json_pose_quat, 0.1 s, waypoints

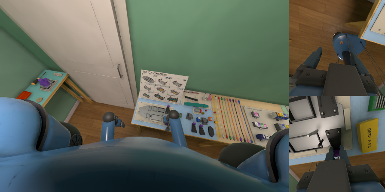R 334 -172 852, 0 0 -100, -9 -100 0, 21. L 255 250 904, 0 0 -100, 0 -100 0, 94. Base. Camera 96 7 1727, 49 5 -87, 11 -99 0
{"right": {"position": [0.334, -0.172, 0.852], "rotation": [0.001, 0.999, -0.046, 0.000], "gripper": 0.021}, "left": {"position": [0.255, 0.250, 0.904], "rotation": [0.000, -1.000, 0.000, -0.001], "gripper": 0.094}, "base": [0.000, 0.000, 0.000]}

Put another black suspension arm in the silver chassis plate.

{"right": {"rotation": [-0.002, 0.999, -0.038, 0.001], "gripper": 0.031}, "left": {"position": [0.255, 0.249, 0.904]}}
